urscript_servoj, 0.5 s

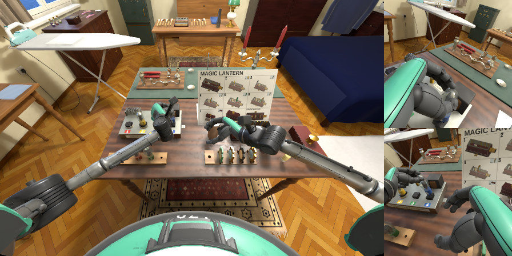R joints 15 59 -43 126 37 -33 78, 403 -65 206, 1 74 -67, 100 -2 -1, 52, tips 15 13 124, 24 80 125, 6 80 125, -10 40 66, -21 39 60. L joints 29 29 -55 98 -25 -69 138, 577 111 176, 72 -35 -60, -52 -85 -13, 17, tips 15 -29 124, 24 -59 125, 7 -64 125, -10 -43 56, -22 -42 51. Torso joints 368. Base. Head 0 50. Camera 87 0 640, 62 0 -78, 0 -100 0
servoj([0.2580, 1.0313, -0.7465, 2.2026, 0.6425, -0.5673, 1.3633]) # right
rq_move(117) # right
set_thumb([0.015, 0.013, 0.124]) # right
set_index([0.024, 0.080, 0.125]) # right
set_middle([0.006, 0.080, 0.125]) # right
set_ring([-0.010, 0.040, 0.066]) # right
set_little([-0.021, 0.039, 0.060]) # right
servoj([0.5109, 0.5034, -0.9680, 1.7121, -0.4364, -1.2040, 2.4077]) # left
rq_move(209) # left
set_thumb([0.015, -0.029, 0.124]) # left
set_index([0.024, -0.059, 0.125]) # left
set_middle([0.007, -0.064, 0.125]) # left
set_ring([-0.010, -0.043, 0.056]) # left
set_little([-0.022, -0.042, 0.051]) # left
set_torso([0.368])
set_base([0.000, 0.000, 0.0000])
set_head([-0.0013, 0.8716])

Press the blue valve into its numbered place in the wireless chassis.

rq_move(116) # right
set_little([-0.021, 0.040, 0.059]) # right
servoj([0.5268, 0.4688, -0.9704, 1.6983, -0.4245, -1.2734, 2.3645]) # left
rq_move(249) # left
set_thumb([0.016, -0.048, 0.118]) # left
set_index([0.022, -0.053, 0.122]) # left
set_middle([0.006, -0.053, 0.121]) # left
set_little([-0.021, -0.042, 0.051]) # left
set_base([0.000, 0.000, -0.0001])
